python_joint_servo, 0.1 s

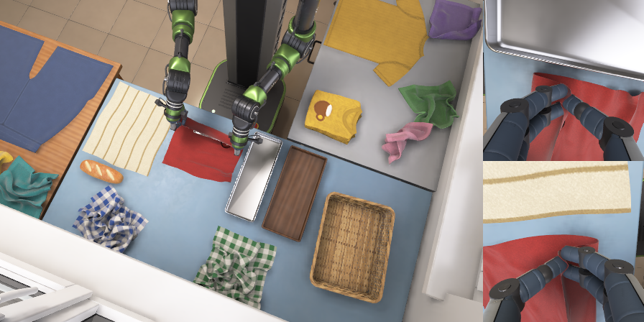R joints -21 -11 111 -18 -62 -153, 450 -115 53, 3 0 -100, -100 5 -3, 0, tips 0 -5 142, 12 6 145, -12 5 144. L joints -14 -11 111 -15 -62 -157, 459 151 54, 2 0 -100, 99 11 2, 0, tips 0 7 146, 12 -4 148, -12 -4 147. Torso joints 655. Base. Camera 784 273 1268, -22 -7 -97, -36 93 1
right.servo_j([-0.363, -0.187, 1.932, -0.311, -1.079, -2.674])
right.gripper.move(0.000)
right.move_thumb(0.000, -0.005, 0.142)
right.move_index(0.012, 0.006, 0.145)
right.move_middle(-0.012, 0.005, 0.144)
left.servo_j([-0.248, -0.185, 1.936, -0.261, -1.076, -2.739])
left.gripper.move(0.000)
left.move_thumb(0.000, 0.007, 0.146)
left.move_index(0.012, -0.004, 0.148)
left.move_middle(-0.012, -0.004, 0.147)
torso.move(0.655)
base.move(0.000, 0.000, 0.000)

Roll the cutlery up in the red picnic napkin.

right.servo_j([-0.334, -0.112, 1.857, -0.260, -1.161, -2.709])
right.move_thumb(0.000, 0.003, 0.138)
right.move_index(0.012, -0.003, 0.141)
right.move_middle(-0.012, -0.001, 0.141)
left.servo_j([-0.232, -0.102, 1.852, -0.246, -1.165, -2.740])
left.move_thumb(0.000, -0.011, 0.137)
left.move_index(0.012, 0.012, 0.140)
left.move_middle(-0.012, 0.011, 0.140)
